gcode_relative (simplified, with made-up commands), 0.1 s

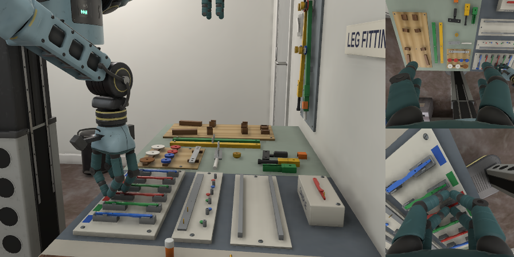R 264 -280 31, -1 0 -100, -86 51 1, 0, tips 19 -7 130, 19 7 131, -19 7 131, -19 -7 132. L 434 125 400, 0 0 -100, 0 -100 0, 112, tips 19 66 131, 19 -66 131, -19 -66 131, -19 66 131. Base. Camera 515 -957 316, -13 97 -23, 99 13 -1

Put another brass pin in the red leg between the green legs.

T1 G91 G1 X-0.6 Y0.1 Z0.0 A0.0 B0.0 C0.0 S0.2
